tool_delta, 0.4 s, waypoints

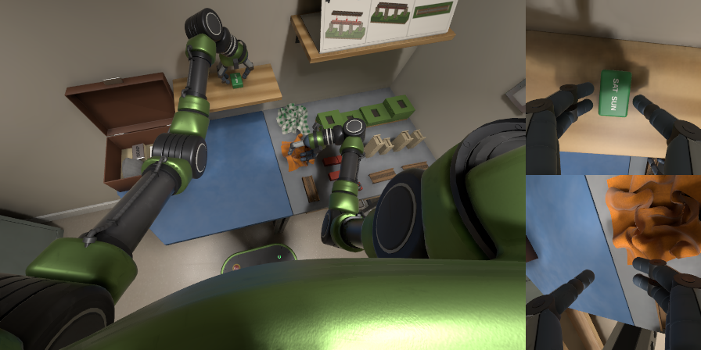R 141 777 442, -50 87 1, 87 50 -2, 46, tips 0 -32 145, 12 31 147, -12 31 147. L -99 575 653, -6 97 25, 97 0 23, 48, tips 0 33 145, 12 -32 146, -12 -32 146. Base. Camera 879, 0 91 41, 100 0 0

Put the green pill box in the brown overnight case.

R500500500500500500501t500501500i500499500m500500500 L499500513500500500499t500500501i500499500m500500501 B500500500
